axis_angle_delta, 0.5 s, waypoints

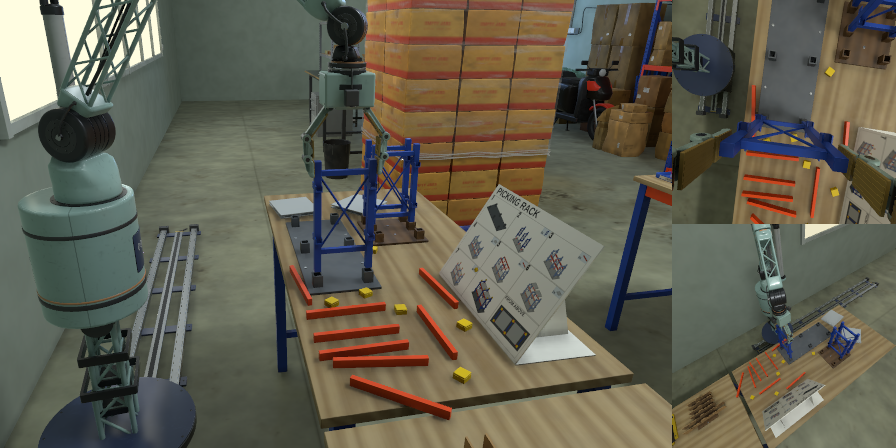R 675 -323 322, 0 0 -100, 100 -9 0, 157. Base. Camera 294 -1469 658, 28 89 -37, 96 -29 1

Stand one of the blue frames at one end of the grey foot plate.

position: 0.1 -0.1 -1.6; gripper: 14.6
base: 0.0 0.0 0.0
